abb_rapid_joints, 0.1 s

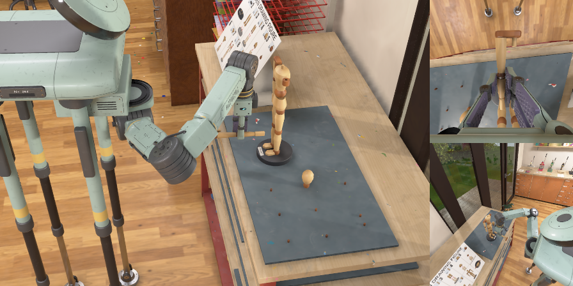R joints 73 107 -61 126 -59 102 -120, 553 -27 124, 0 0 -100, -1 100 0, 16. Torso joints 619. Base. Camera 406 -1405 1293, 4 75 -66, 100 -5 1
MoveAbsJ [73.1,106.8,-61.0,125.9,-59.0,101.9,-120.1], vmax, fine, tool0;
g_MoveTo 16.2;
Set_torso [619.1];
Set_base [0.0,0.0,0.0];

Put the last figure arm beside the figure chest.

g_MoveTo 7.9;
Set_base [16.1,-33.0,-0.1];
